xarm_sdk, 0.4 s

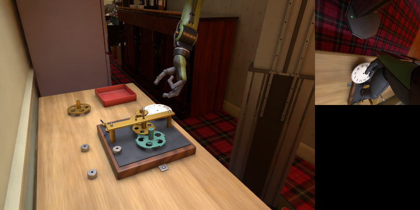R 190 -409 124, 66 -56 -50, 6 70 -71, 44, tips 15 18 124, 23 76 125, 6 76 125, -10 40 66. Base. Camera 874 -67 430, -79 -42 -44, -47 88 1
arm.set_servo_cartesian([190.4, -408.7, 123.8, -125.1, 30.0, -149.4])
arm.set_gripper_position(385)
arm.move_thumb(15.2, 17.8, 124.1)
arm.move_index(23.4, 76.2, 125.4)
arm.move_middle(6.2, 76.4, 125.2)
arm.move_ring(-9.9, 40.1, 66.0)
base.move(0.0, 0.0, 0.0)

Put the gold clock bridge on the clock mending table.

arm.set_servo_cartesian([206.2, -414.4, 131.6, -137.2, 31.3, -186.8])
arm.set_gripper_position(382)
arm.move_thumb(15.4, 18.2, 124.3)
arm.move_index(23.4, 75.5, 125.4)
arm.move_middle(6.2, 75.8, 125.2)
arm.move_ring(-9.9, 40.1, 66.1)
